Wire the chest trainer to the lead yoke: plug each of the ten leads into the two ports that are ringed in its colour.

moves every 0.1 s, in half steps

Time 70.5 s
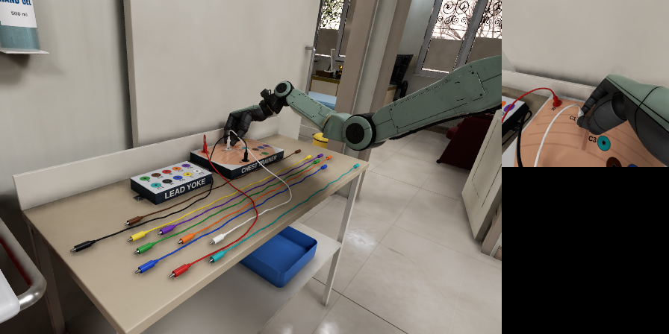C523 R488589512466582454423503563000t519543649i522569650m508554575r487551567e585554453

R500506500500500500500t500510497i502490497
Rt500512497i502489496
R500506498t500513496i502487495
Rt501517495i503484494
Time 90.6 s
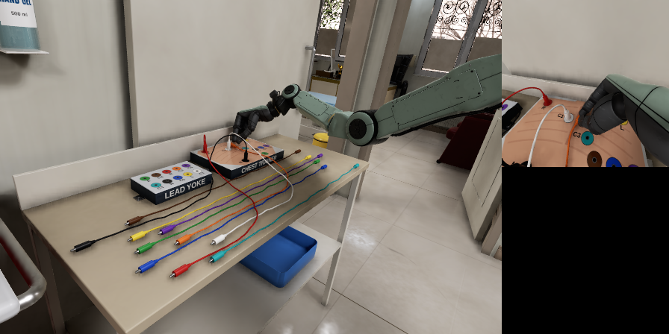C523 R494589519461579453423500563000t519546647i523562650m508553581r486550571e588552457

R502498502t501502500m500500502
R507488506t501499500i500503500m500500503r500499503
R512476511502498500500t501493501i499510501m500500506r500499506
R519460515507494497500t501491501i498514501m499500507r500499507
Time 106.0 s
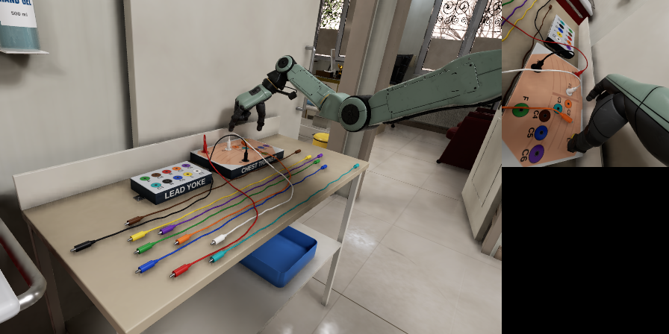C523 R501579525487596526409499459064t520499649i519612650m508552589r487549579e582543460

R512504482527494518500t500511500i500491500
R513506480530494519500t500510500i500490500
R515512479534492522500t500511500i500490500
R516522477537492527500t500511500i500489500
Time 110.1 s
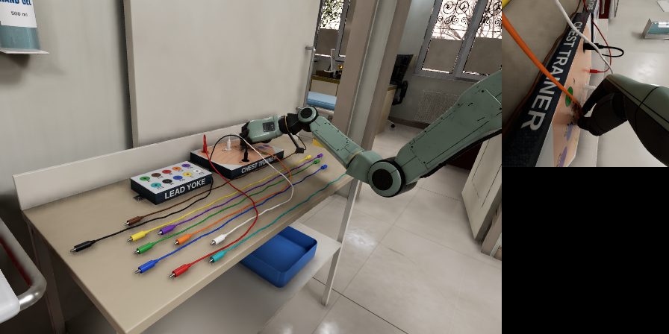C523 R503593522454557568414490450000t518542648i522567650m508553581r487549572e602577432

hold
Rm500501497r500501497
hold
Ri502488496m500501498r500501498
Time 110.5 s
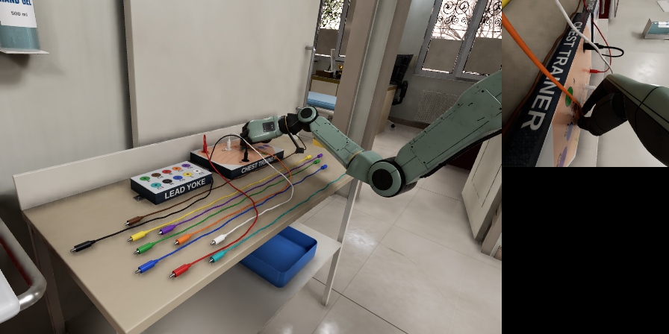C523 R503593522454557568414490450000t518542648i522567650m508554576r487551569e602577432

R500496500498500500500t504516495i503485494r500501499
R502488502i503484494
R503474505496500499500t503513496i502488496
R505460505493502496500t502508498i501493498r500501499
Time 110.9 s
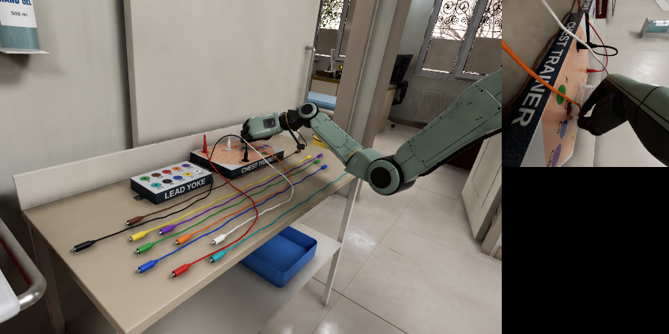C523 R503591523454558567414489450000t518542648i522567650m508554576r487551568e602577434

R503446507482510490500t501507498i500494498
R499440506469518485500
R494444507463526483500t502508498i501492498
R495458505459532482500t502507498i501493498
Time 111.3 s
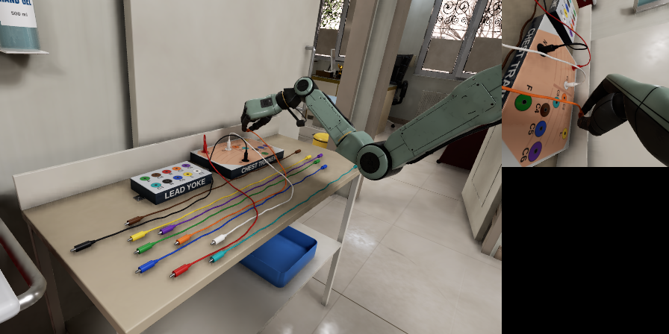C523 R503579524472578556406489468000t518542648i522568651m508554576r487552567e595570441

R493468505457534484500t502509497i502491497
R492474506454534485500t501508498i501492497
R492478506453534489500t501507498i501493498
R494480507454534494500t502509497i501492497
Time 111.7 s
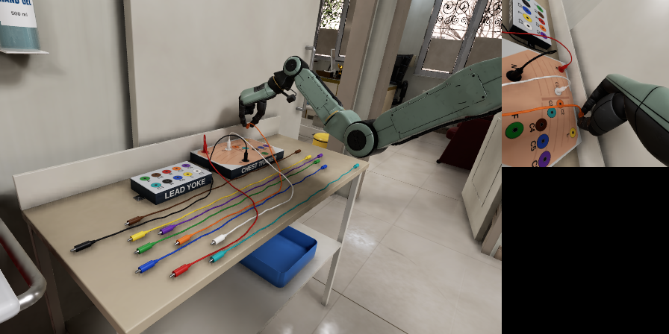C523 R503574524492595530400493497000t518541648i522567650m508554576r487552567e586558450

R494482507455534498500t502508498i501493498
R494484507455536500500
R496488507454534504500
R499490506455534506500i501492497
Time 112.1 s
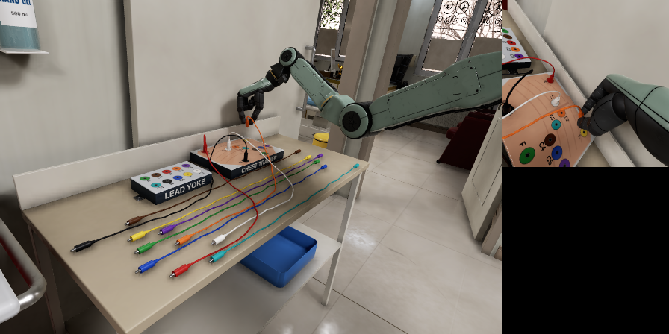C523 R502572524495600500403495522000t518541648i522568650m508554576r487552567e582547458

R498496508455536510500t502510497i502490496
R497504505456534512500t501508498i501493498
R497520505458534515500t501509497i501492497
R493536505459534519500t501508498i501493498
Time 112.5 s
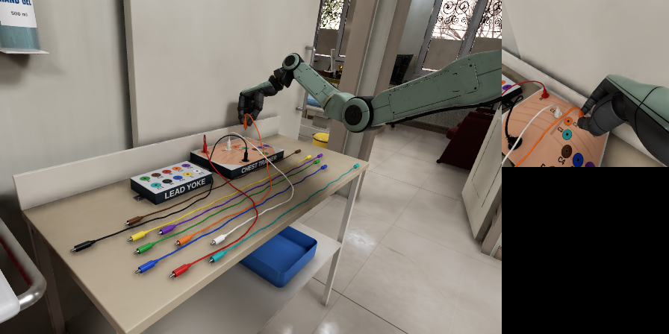C523 R500574524480592466414500551000t518541648i522567650m508554576r487552567e585543462

R493548503467530517500
R494550501476522513500i501492498
R495542497486512509500i501493498
R495530497492506506500
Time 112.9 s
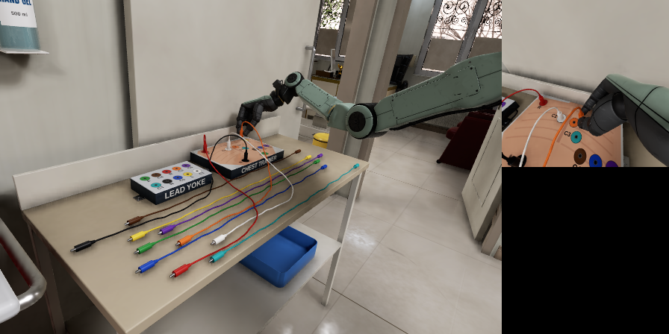C523 R499582524467583455422502562000t518541648i522567650m508554576r487552567e588548461

R496518499497504503500
hold
hold
Rr500499501
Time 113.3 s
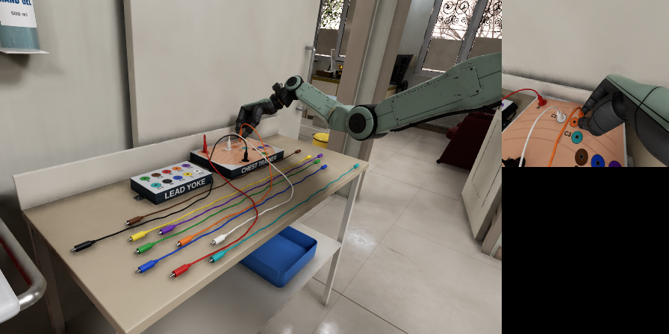C523 R498584523465582455423502563000t518541648i522567650m508554576r487552567e589549460

hold
hold
R495500495
R485502484
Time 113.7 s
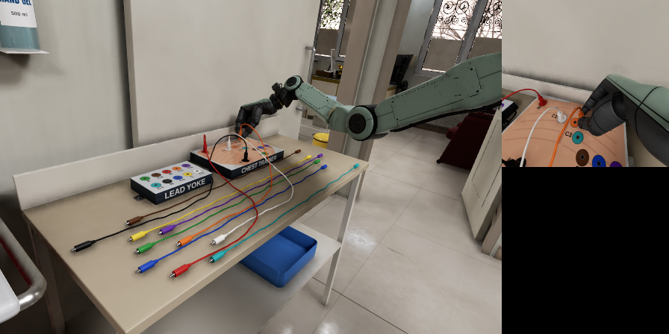C523 R497585523465582455423502563000t518541648i522567650m508554576r487551568e588549460

R482506479
R486508482
R492508490
R497508495
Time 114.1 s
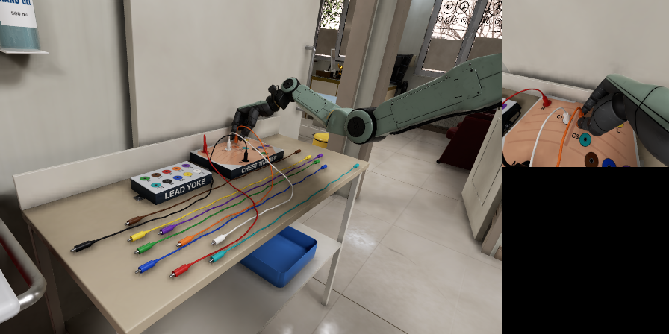C523 R494586519465582455423502563000t518541648i522567650m508554576r487551568e587551458

R500510498
R500510500
R500510500
R500510500
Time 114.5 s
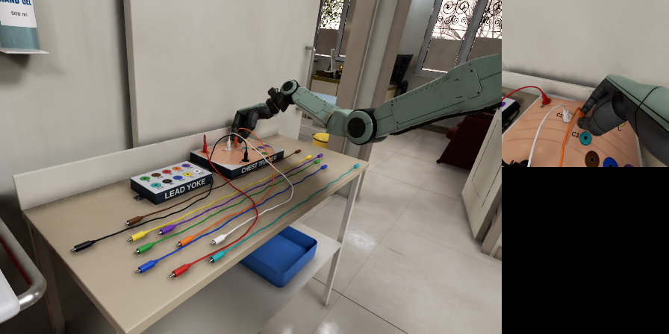C523 R494589519465582455423502563000t518542648i522567650m508554576r487551568e587551458

R500510500
Ri502492498
Rt502510497i502491497
Rt502512496i502489496
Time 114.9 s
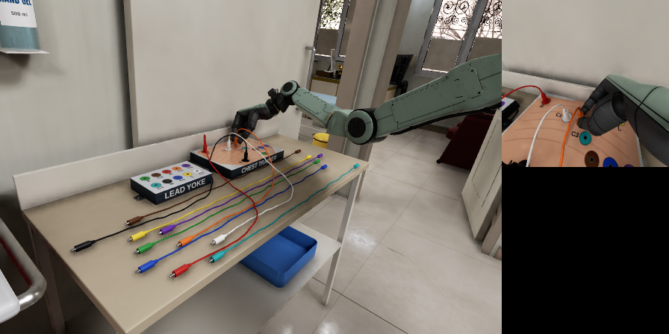C523 R494589519465582455423502563000t518542648i523567650m508554576r487551568e587551458

Rt501514496i501487495
R500506500t502516495i502485494
R500508500
R500510500
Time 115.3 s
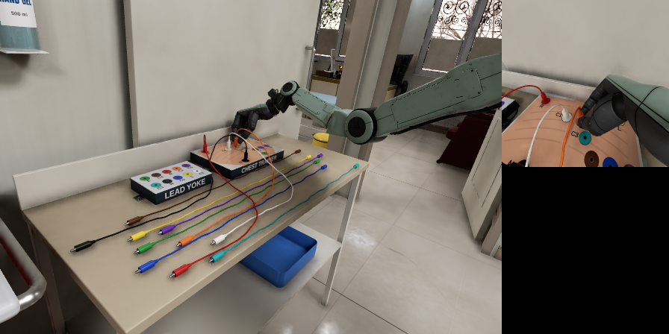C523 R494589520465582455423501563000t518542648i522566650m508554576r487551568e587551458

R500512500
R500512500
R500512498
hold
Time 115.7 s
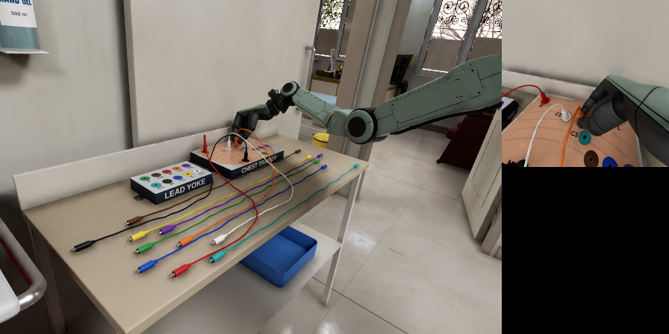C523 R494590520465582455423501563000t518542648i523566650m508554576r487551568e587551458

R498512498500500498500
hold
hold
R498504498t501510497i501491497
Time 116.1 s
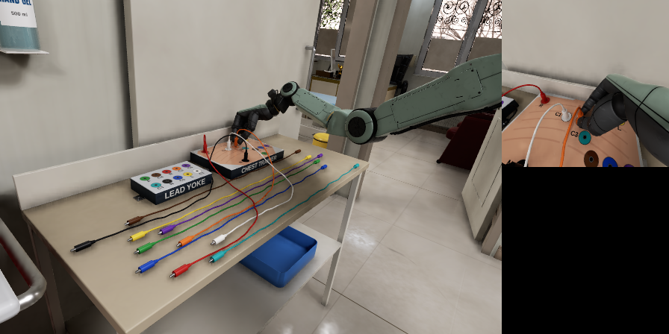C523 R494590520465582455423501563000t518542648i523566650m508554576r487551568e587551458

R498500500t500502500i500498500
R498500500t500499500i500501500
R498500498
R497500495t500499499i500500499
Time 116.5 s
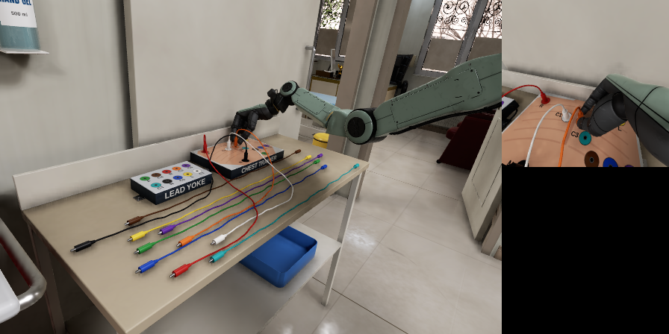C523 R494589519465582455423502563002t518540648i522568650m508554576r487551568e587551458

R497498493502500502500i500501500
R497496493t501497500i500503500
R497496495502500502500t501497500i500503500
hold
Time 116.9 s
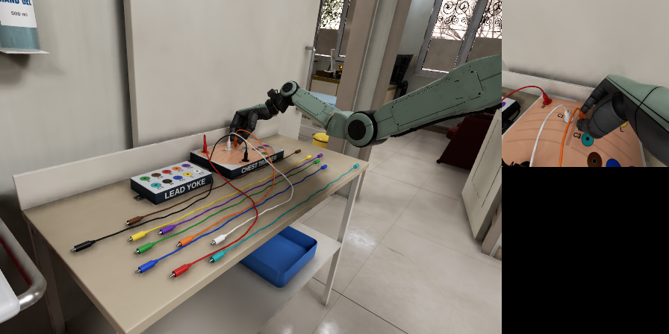C523 R493589518464582456423500563006t519537648i522571650m508554576r487551568e587552456

Ri499502500m500500502r500499502
Rt500501500i499502500r500498506
Ri499502500m500499508r500497508
Rt501500501i500499500m499498513r500498509
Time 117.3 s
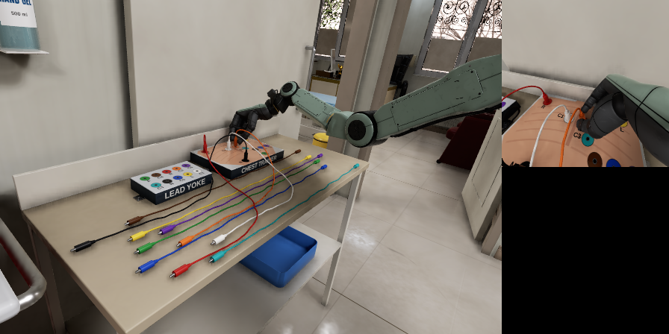C523 R493589518464582456423500563007t519537648i521573650m508554579r487549574e587552456

R502500500t501503500i500496500
R502500498t500504500m500500505
Rt500505500i500495500
Ri500496500
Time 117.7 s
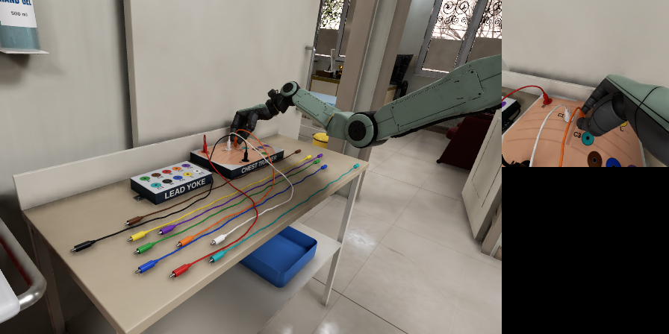C523 R494589518464582456423500563001t519540649i521569651m508552589r487548579e588553456

Rt501506499i501493498
R500502500t502519493i503480492m500500497r500501497
R500504500t504532486i506469484m500500496r500500496
R502504500t505535484i507467482m500500496
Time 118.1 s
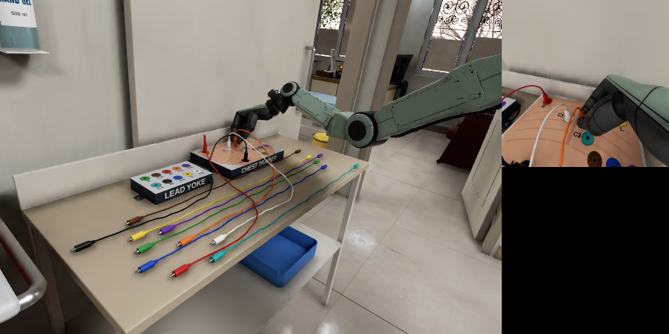C523 R494589518464582456423500563000t520542648i522567650m508552586r487548576e588553456

Rt504536484i507466482m500500496r500500497
Rm500500496r500500497
Rt505535484m500500496r500500497
Rm500500496r500501497
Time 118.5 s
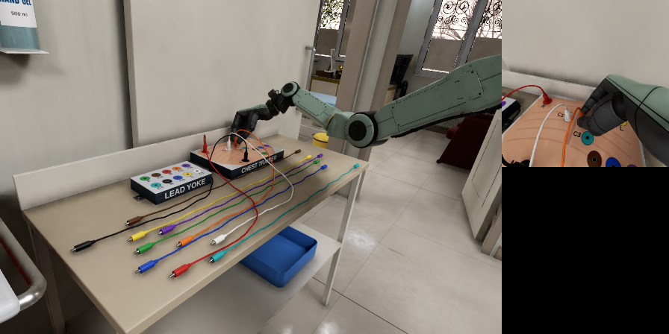C523 R494589518464582456423500563000t519542648i522567650m508553581r487548572e588553456

R500504502m500500496r500501497
R500510502
R500516502m500501497r500501497
R500520502
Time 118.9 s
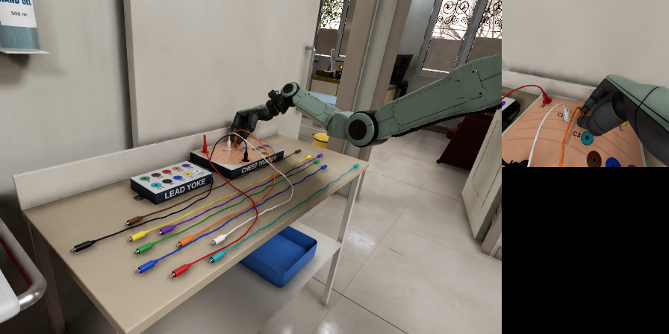C523 R494589519463582456422499563000t520543648i522567650m508553577r487550569e588552457

R500522502
R500522502r500502499
hold
hold
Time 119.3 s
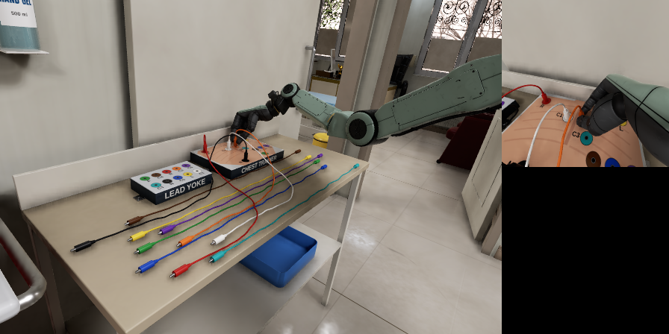C523 R494590519463582456423499563000t521543648i522567650m508554576r487552567e588552457

R498522498
hold
R497524495
R497526493
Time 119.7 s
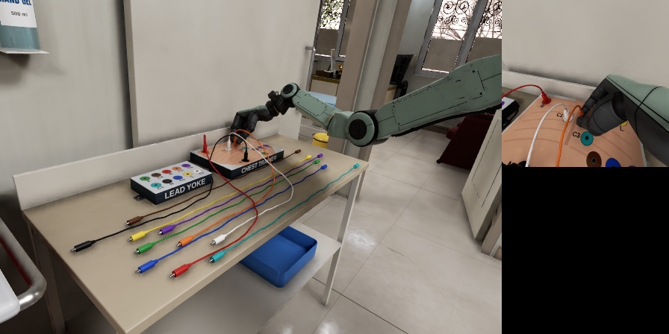C523 R494590519463582456423499563000t521543648i522567650m508554576r487552567e588552457

R501526496
R502526498
R502526500
R502526500
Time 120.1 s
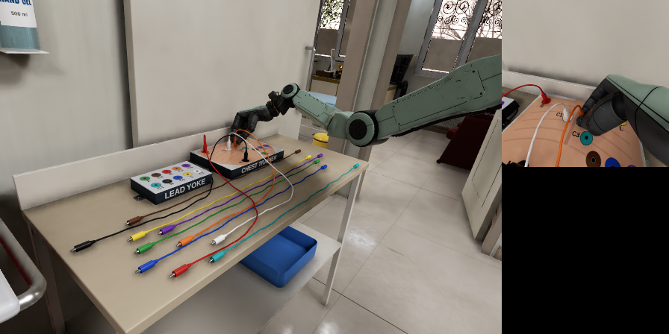C523 R494591519463582456423499563000t521543648i522567650m508554576r487552567e588552457

R503524503
hold
R500518498
R499518496
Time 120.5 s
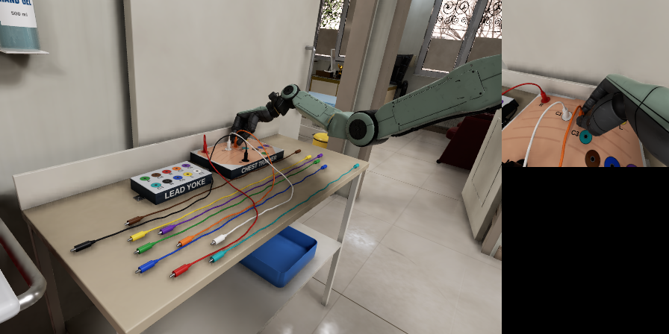C523 R494591519463582456423499563000t521543648i522567650m508554576r487552567e588552457

hold
hold
R498518498
hold
R498520498
R497520495
R497522495
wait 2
R498512498t501518494i503482493
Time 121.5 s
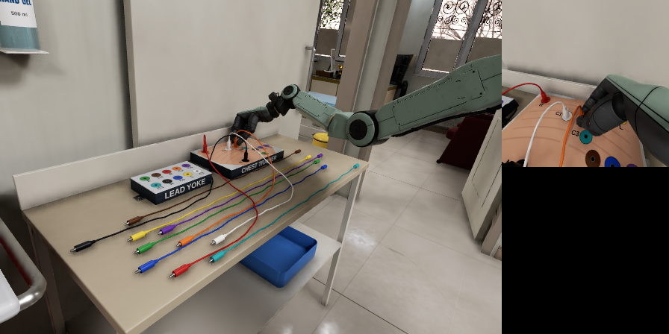C523 R494591519463582456423499563000t521543648i522567650m508554576r487552567e588552457

R498502498t501500500i500499500
R497502497t500499500i500501500
R498502498
R502496498t500500499
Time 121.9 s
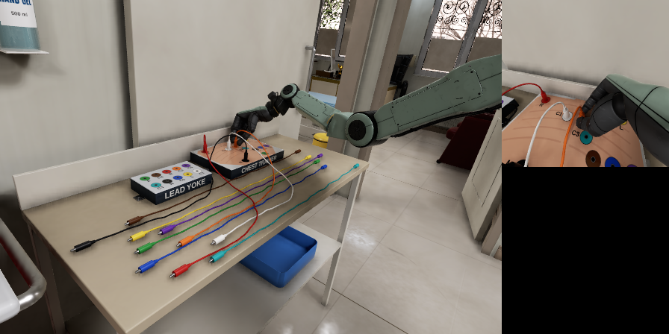C523 R494591519464582456423500563002t521540648i522569650m508554576r487552567e588552457

R505488503i500500499
R512478509502500498500t501496500i500504499m500500501r500500501
R522468513505500497500t500496501i499506500m500499506r500498505
R539460511512500492500t499498501m500499505r500499506
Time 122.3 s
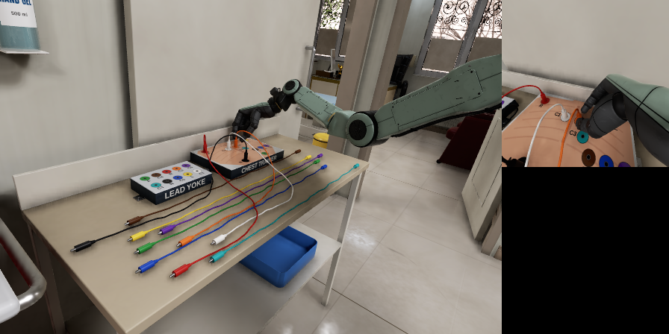C523 R497586521465583458423500563007t521537648i522573649m508553578r487551569e589552457

R554454506520500486500m500499509r500499506
R561460495522500483500r500499506
R563470486525500479500t499500500m500500506r500498505
R564478482528500478500r500498504
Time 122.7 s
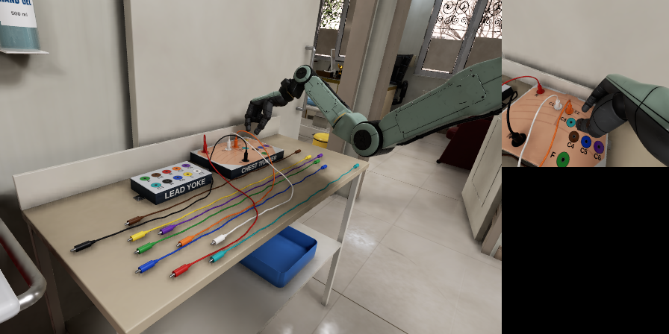C523 R510578521475593473423498564008t520537649i521576650m508552587r487549577e593559453

R565482476532500477500m499500502
R570488471535500473500
R577492468540502470500
R584500466543502467500
